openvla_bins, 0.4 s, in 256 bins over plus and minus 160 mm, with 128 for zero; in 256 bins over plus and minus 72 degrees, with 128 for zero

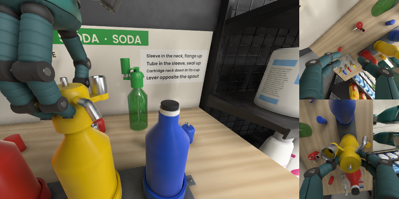R -111 -2 150, -1 93 36, 9 36 -93, 41, tips 0 -29 145, 12 28 146, -12 29 146. L -339 -171 269, 0 93 37, 87 18 -46, 40, tips 0 29 145, 12 -28 146, -12 -28 146. Base. Camera 302, 0 -93 -37

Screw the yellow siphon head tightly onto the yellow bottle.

128 130 129 129 143 134 53 128 127 129 128 128 128 128 128 128 128 128 128 128 128 128 82 128 128 128 128 128 128 128 128 128 128 128 128
